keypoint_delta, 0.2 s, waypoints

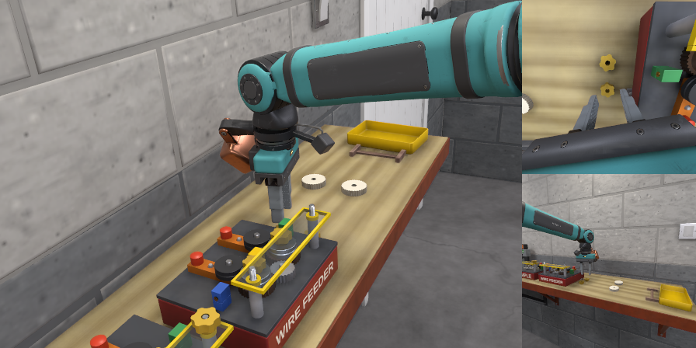R -2 414 742, 0 100 0, -30 0 -95, 40. Camera 1350, -4 42 91, 100 9 0

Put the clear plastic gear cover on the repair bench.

R500410440553500482447500518
